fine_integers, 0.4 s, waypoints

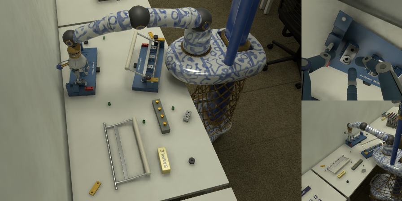R 679 -20 86, 3 -2 -100, -17 -99 2, 34, tips 0 -43 147, 13 9 147, -14 9 147. Base. Camera 575 1054 1158, -15 -60 -78, -97 25 0
67925,-1978,8636,31084,-2637,436,3381,0,-4292,14729,1300,869,14690,-1353,885,14683,0,0,0

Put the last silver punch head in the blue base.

67868,-1857,11895,31084,-2638,431,3227,0,-4137,14628,1308,747,14672,-1335,812,14686,0,0,0
